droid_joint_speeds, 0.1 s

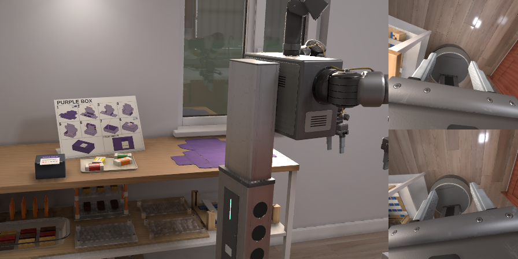R joints 94 34 -109 126 -71 -11 1, 426 -205 118, 7 7 -99, -1 -100 -7, 66. L joints 103 14 -123 121 -55 -8 11, 429 107 117, 7 -7 -99, -2 -100 7, 66. Torso joints 761. Base. Camera -968 -1262 647, 43 87 -24, 90 -44 3

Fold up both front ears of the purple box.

[0.00, 0.00, 0.00, 0.00, 0.00, 0.00, 0.00, 0.40, 0.00, 0.00, 0.00, 0.00, 0.00, 0.00, 0.00, 0.40, 0.000, -0.004, 0.000, 0.18]
